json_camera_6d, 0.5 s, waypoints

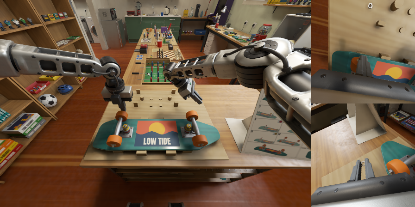R 222 -16 524, 73 62 29, -31 68 -67, 12. L -154 27 496, 0 70 71, 100 0 0, 0. Base. Head 0 45. Camera 472, 0 -71 -71
{"right": {"position": [0.222, -0.016, 0.524], "rotation": [0.613, -0.399, -0.682, -0.307, 0.675, -0.671], "gripper": 0.012}, "left": {"position": [-0.154, 0.027, 0.496], "rotation": [-0.005, -0.711, 0.703, 1.000, -0.005, 0.002], "gripper": 0.000}, "base": [0.000, 0.000, 0.000], "head": [-0.002, 0.786]}

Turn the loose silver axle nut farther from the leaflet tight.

{"right": {"position": [0.222, -0.016, 0.524], "rotation": [0.614, -0.398, -0.681, -0.306, 0.675, -0.671], "gripper": 0.000}, "left": {"position": [-0.172, 0.026, 0.495], "rotation": [-0.015, -0.705, 0.709, 1.000, -0.012, 0.009], "gripper": 0.000}, "base": [0.000, 0.000, 0.000], "head": [-0.004, 0.784]}
